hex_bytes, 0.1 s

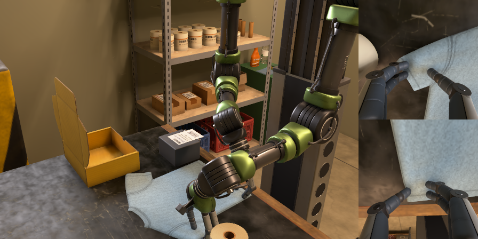R 192 744 998, 0 100 0, -60 0 80, 29, tips 0 -23 145, 12 23 146, -12 23 146. L 57 744 817, 0 100 0, -60 0 80, 38, tips 0 27 145, 12 -27 146, -12 -28 146. Base. Camera 1612, 0 44 90, 100 0 0

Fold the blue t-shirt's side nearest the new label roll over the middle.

800800800800800800F0980082C7EE8007DC7EF8007DC7EF800800800800800800FDA8007CA7E48008327F18008347ED800800800
